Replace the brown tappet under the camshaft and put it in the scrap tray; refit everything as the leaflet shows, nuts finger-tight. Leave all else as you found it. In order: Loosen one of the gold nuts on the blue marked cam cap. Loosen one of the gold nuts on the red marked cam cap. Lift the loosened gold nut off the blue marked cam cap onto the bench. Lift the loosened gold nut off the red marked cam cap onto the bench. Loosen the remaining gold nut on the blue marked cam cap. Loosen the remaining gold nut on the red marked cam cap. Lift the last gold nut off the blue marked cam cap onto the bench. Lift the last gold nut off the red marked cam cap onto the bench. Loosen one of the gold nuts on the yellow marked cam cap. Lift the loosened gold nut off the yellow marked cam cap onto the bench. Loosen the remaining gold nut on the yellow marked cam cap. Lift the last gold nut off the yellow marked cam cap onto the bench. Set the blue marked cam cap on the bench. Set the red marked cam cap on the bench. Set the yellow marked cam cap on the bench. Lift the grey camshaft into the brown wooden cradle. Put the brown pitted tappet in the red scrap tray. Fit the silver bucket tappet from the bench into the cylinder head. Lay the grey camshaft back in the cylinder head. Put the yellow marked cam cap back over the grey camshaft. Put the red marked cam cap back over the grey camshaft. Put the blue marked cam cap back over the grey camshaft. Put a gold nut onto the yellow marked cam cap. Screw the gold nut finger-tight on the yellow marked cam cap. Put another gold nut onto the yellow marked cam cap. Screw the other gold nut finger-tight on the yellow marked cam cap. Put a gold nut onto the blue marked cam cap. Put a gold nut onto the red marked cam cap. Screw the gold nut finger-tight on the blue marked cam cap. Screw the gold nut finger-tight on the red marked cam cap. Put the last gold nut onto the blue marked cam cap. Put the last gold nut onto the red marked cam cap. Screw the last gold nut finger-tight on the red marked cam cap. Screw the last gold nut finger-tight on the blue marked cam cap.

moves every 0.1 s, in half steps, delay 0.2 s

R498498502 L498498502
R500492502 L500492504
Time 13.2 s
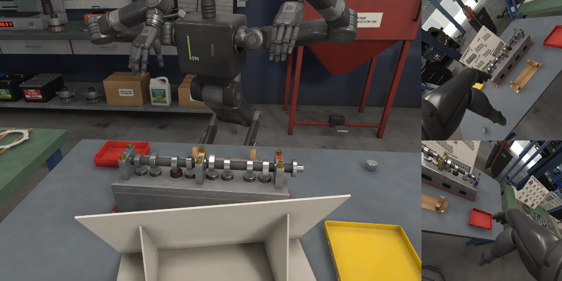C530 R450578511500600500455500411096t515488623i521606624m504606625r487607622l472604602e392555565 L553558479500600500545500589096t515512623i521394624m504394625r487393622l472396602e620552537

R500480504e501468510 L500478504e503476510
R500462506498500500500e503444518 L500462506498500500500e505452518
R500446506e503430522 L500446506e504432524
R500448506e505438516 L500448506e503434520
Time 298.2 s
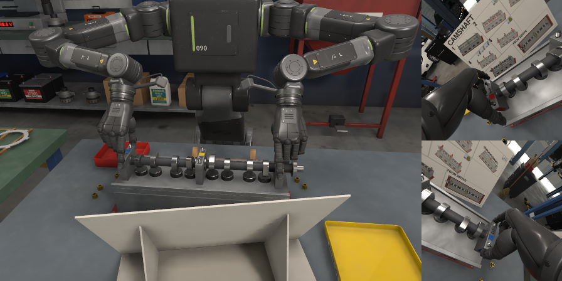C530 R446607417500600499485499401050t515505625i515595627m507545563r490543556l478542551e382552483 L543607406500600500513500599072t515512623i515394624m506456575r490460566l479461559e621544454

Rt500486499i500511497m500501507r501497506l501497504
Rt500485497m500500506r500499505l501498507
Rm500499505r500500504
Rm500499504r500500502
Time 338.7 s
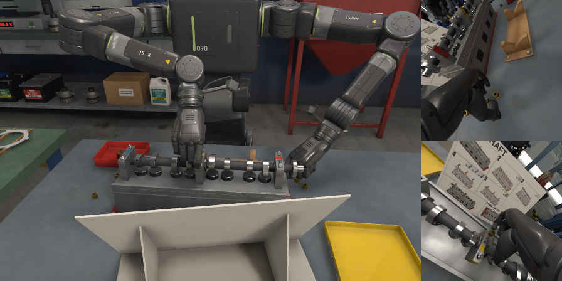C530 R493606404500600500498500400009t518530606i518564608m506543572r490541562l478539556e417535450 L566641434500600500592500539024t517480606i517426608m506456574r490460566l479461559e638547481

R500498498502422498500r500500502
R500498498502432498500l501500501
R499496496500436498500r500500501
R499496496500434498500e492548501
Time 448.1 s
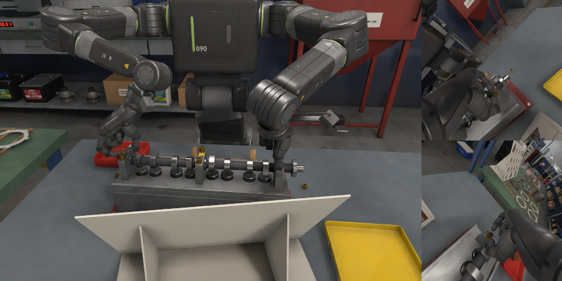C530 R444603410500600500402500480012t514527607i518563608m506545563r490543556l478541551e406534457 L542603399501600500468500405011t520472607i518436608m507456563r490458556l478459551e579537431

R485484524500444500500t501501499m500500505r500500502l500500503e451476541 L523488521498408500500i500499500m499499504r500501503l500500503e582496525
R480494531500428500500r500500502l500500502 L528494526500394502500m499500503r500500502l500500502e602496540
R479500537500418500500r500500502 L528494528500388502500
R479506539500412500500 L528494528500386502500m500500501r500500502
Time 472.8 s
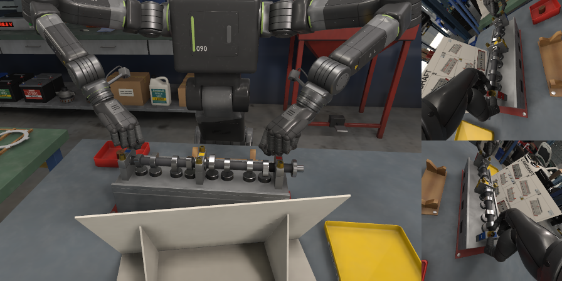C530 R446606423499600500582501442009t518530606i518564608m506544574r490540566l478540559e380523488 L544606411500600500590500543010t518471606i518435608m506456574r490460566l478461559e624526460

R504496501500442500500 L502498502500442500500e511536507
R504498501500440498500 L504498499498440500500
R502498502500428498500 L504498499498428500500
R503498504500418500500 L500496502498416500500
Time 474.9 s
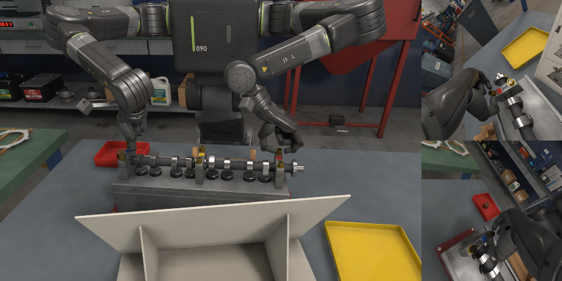C530 R447606424500600500461500592009t518530606i518564608m506544574r490540566l479539559e410534454 L544606412500600500401500512009t518470606i518436608m506456574r490460566l478461559e588529434

Rt500498500i500495500 Lt500503500i501506500
Ri500495500 Li501506500
Rt500501498i500498498 Lt500500499i500502498
R500498500500500500500t500505497i501496496m500500498r500500498l500500498 Lt501495498i501504496m500500497r500499498l501499498
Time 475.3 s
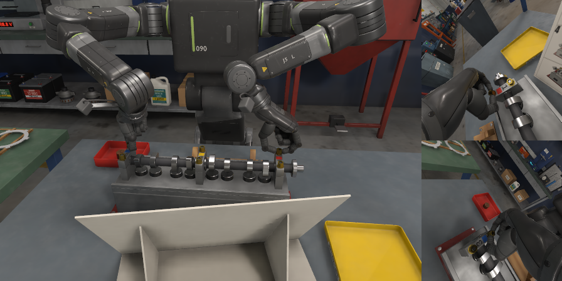C530 R447606424500600500461500592003t517533607i518558609m506544574r490540566l479539559e410534454 L544606412500600500401500512003t518467607i518441609m506456574r490460566l478461559e588529434

R500498500500502500500t501508496i502494495m500500497r500500497 Lt501492497i501506495r500500497
R500498500500520500500t501506497l501500497 L498498502500520500500t501495498i501505497m500500497l501499497
R500498500500546500500t501506498i502491496m500500497r500500497 L500498502500546500500t500494498i501507497m500500497r500500497
R500498500500578500500i501491496m500500497r500500497l501501497e478508513 L502498500500578500500m500500497r500500497l500500498
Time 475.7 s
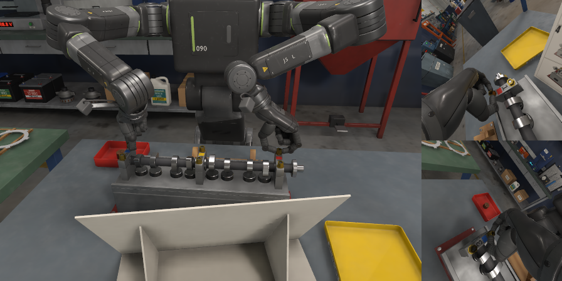C530 R447606424500600500461500592002t518534606i519558608m507544572r490540564l479539558e411534454 L544606412500600500401500512002t518467606i519443608m507456572r490459564l479460558e588529434

R500498500500604500500m500500497 L502498500500602500500m500500497l500500498
R498498498500620500500m500500497r500500497l500500498 L502498498500618500500t501493497i502508496m500500497r500500497l500500498e570476537
R498500498500622500500m500500497r500500497l500500498e434508549 L500498500500620500500m500500497l500499498
R498498498498624500500 L500498500500622500500m500500497r500499497l500499498e603502563
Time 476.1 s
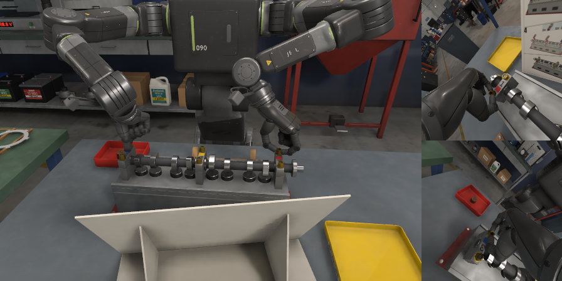C530 R447606424500600500497500600002t518534606i519557608m507544569r491540561l479540555e406535457 L545606412500600500412500548002t517467606i518443608m507456569r490460561l479460556e594526437

R498498498498624500500i501492496m500500497r500501498l500501498 L500498500500622500500m500500497l500499498
R496498499500622498500e424496581 L498498500500620500500
R496498501500618498500 L498498500500618500500m500499498r499499498l500499498
R496498501498604498500i501492495m500501498r499501499l500501499 L498498500500602502500
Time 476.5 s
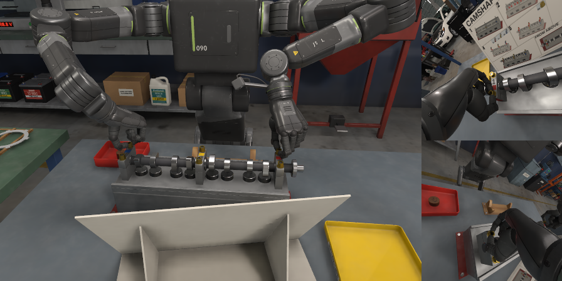C530 R447606423499600500578501562002t518534606i519557608m507544565r491540558l479540553e393536467 L545606411500600501486499599002t517466606i520443608m507456565r491459558l479459553e613526448

R496498501498586498500 L498500502500586502500
R496498503498574498500e472478548 L498500502500574502500r500498499e504474516
R496498503500568498500t500507497r500501499 L498500502500566502500
R496498503500560500500 L498498502500558500500
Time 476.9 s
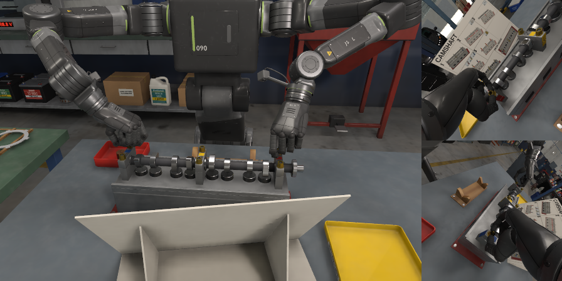C530 R447606423499600500600501502002t518534606i518557608m507545563r490541557l479541552e382535481 L544606411501600500548499587002t517466606i520443608m507455563r490458556l478458551e624525459

R496498503500554500500 L498498502500552500500e493494495
R496498503498550500500 L498498502500548500500e508530499
R496498503498550500500r500501499 L498498502500548500500e516558500
R499498504500550500500e501472508 L498498502500552500500
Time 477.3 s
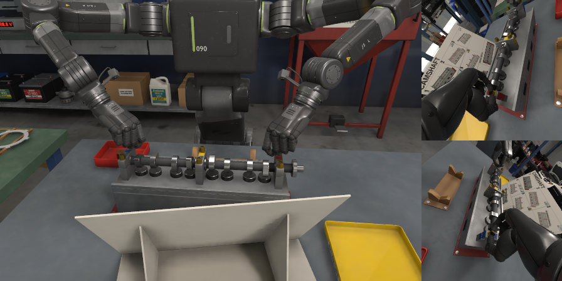C530 R446606423500600500589500455002t518534606i518557608m507545562r490542556l478541551e379530488 L544606411501600500584500555002t517466606i520443608m507455563r490457555l478458551e622520460

R499500504502552500500e499492506 L498498502500554500500
R499500504502554500500e489522512 L498498502500556500500
R499500506500556500500e487538512 L498498502500556500500
R499500506500560500500e489548508 L498498502500560500500
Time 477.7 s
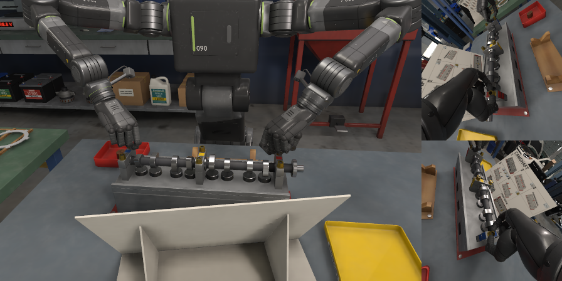C530 R446606423500600500569500427002t518534606i518557608m507545562r490543556l478541551e379525490 L544606411500600500597500523002t517466606i520443608m507455563r490457555l478458551e624529459

R499500506500574502500 L499498504498574500500
R497500506500594502500 L499498504498592500500
R499500506500610500500e528536442 L499498504500608500500e429516437
R499500506500618500500 L499498504500616500500
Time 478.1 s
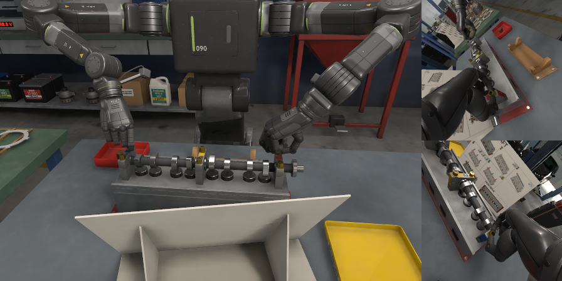C530 R446606423500600500533500406002t518534606i518558608m507545562r490543556l478541551e377533490 L543606411500600500598500481002t517466606i520443608m507455563r490457555l478458551e620533453

R499500506500620500500 L499498506500620500500e411506438
R501498506500622502500e577516399 L499498506500622500500
R501498506502622502500e584512406 L501498506500622498500
R503500506502622502500e589486413 L501498506498622498500
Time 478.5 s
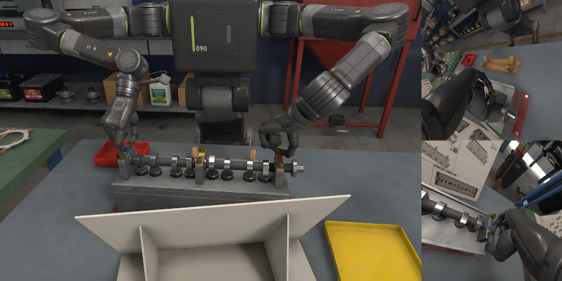C530 R446606423501600500458500409002t518534606i518558608m507545562r490543556l478541551e385538477 L543606412499600500558500418002t518466606i520443608m507455563r490457555l478458551e606536441

R503500506502622502500e589458425 L503500506498622498500
R503498506502624502500 L503498504498622498500
R503498504502594502500e565446461 L503498504500592498500e468494490
R503498504502550500500 L500498502500548498500
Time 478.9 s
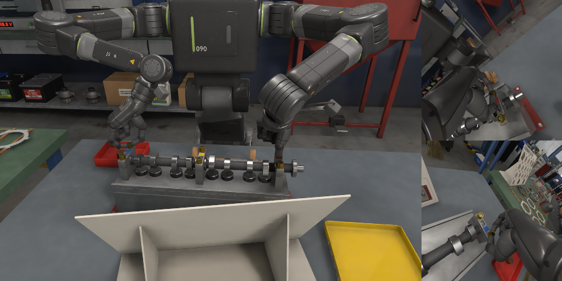C530 R446606424501600499405500470003t517534606i518557608m507545562r490543556l478541551e401536460 L543606412499600500478500402002t518466606i520443608m507455563r490457555l478458551e590535434

R500496502502516500500
hold
hold
R500498502502496500500t501505497i501494497 L500498502498496500500t501495497i500505497
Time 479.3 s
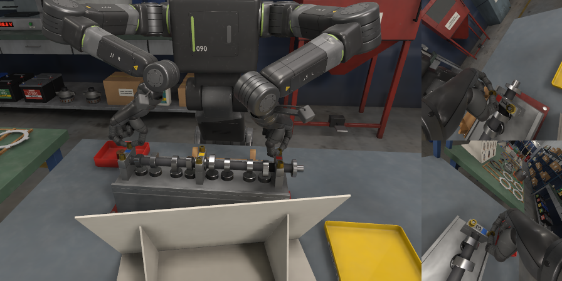C530 R446606424500600499401500512002t517534606i518557608m507545562r490543556l478541551e409529456 L543606413500600501440500420002t518466606i520443608m507455563r490457555l478458551e586534433

R500498502500490500500t500501499i500498499 L500498502498490500500t500499499i500502499
R498498502500472500500t500499500i500501500 L500498500500472500500t500501500i500499500e504498501
R498498502500450500500t500498500i500501500 L498498500500450500500t500502500i500499500
R496498503500418500500t500497500i500502500e471480524 L498498500500418500500t500503500i500498500
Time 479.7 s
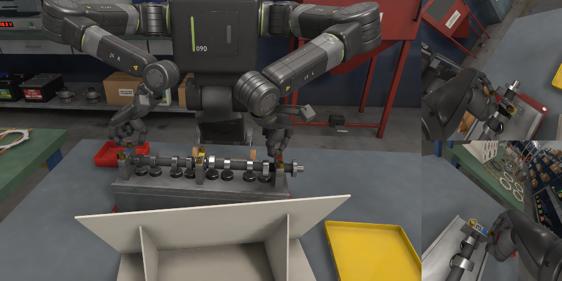C530 R446606424500600500400500509003t518534606i518558608m507545562r490543556l478541551e409529456 L543606412500600500442500418002t518466606i519443608m507455563r490457555l478458551e586534433

R496498501500394500500t500497500i500503499 L498498500500394500500t500503500i500498499
R498498500500382500500t499496501i499504500e437472555 L500498500500382500500t500504500i500496499e564510528
R498498500500380500500t499496500 L500498500500380500500t500502500i500496500
R500498502500376498500t499498500i499503500m500499502r500499501l500499501 L500498500500378500500i500496500m500500502r500501501l500501501e585500545
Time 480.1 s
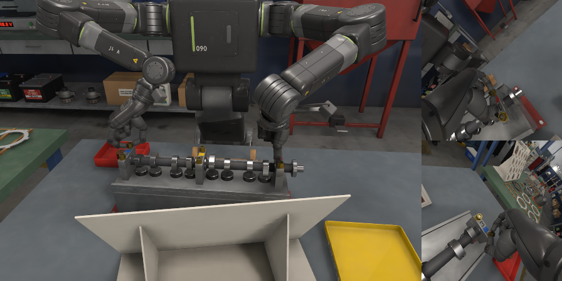C530 R446606424500600500408500460007t518530606i518560608m507545562r490543556l478541551e403526460 L543606412500600500489500401007t518469606i519440608m507455563r490457555l478458551e592536434

R500498502500378498500t500501500m500499506r500497503l501498503e411516599 L500498500498378500500t500499500i499498500m500501506r500501502
R500498500500380498500t501503500m500500507r500498506l500498505 L502496500498382500500r500502506l501502505
R498498498500384498500m500500506 L502498500498386502500m500500506r500501504l500501503e581490562
R500496498498400498500m500500506r500500503 L502498500498402502500i499500500m500500506r500502507l501501506
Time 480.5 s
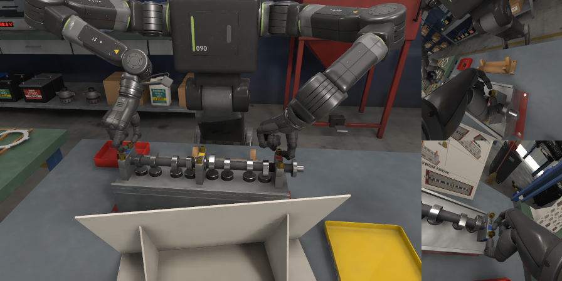C530 R446606424500600501467501406011t517527607i518564608m507544564r490541557l478540552e388524475 L543606411501600500566499425011t518471606i519436608m507456565r490458556l478459551e607536443

R502496498498418498500r500500502l500500502e487476534 L502498500498418502500r500501505
R502498500500430498500m500499504r500500502 L502498500498430502500r500501505l501501504
R500498498500436498500l501500502 L502498502500436502500l500500502e527478535
R500496498498444498500r500500502 L502498502500444500500
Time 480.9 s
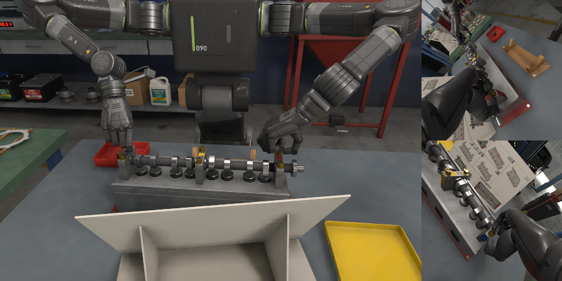C530 R446606423499600501535501406009t518530607i518564608m507544572r490540562l478539556e380523488 L543606411501600500599499484010t518471606i518436608m507456573r490460564l479460557e620534453

R500496498498452500500r500500502l501500502e503494495 L502498502500452500500l500500501
R500498498500456500500r500500502 L500496502498454500500
R500500502500456500500e481556507 L500498502500454500500
R500500502500454500500 L500498502500454500500e503484510
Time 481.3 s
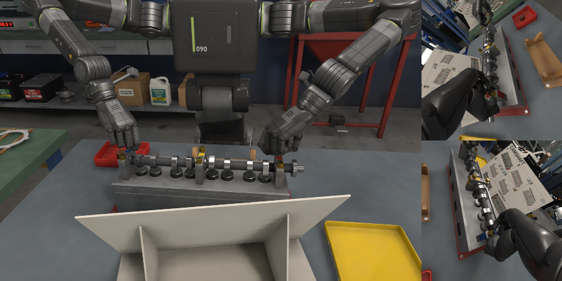C530 R446606423499600500569500427008t518530607i518564608m507543574r490540564l479539558e382517487 L544606411500600500597500523010t518470606i518436608m507456574r490460566l479461559e624530459

R501498504500448500500 L501498504500450500500e510502511
R502496502500444498500e498546488 L501498504500446500500e516522512
R502496502500440498500 L502498502500442500500
R502502502500440500500 L502500500500440500500
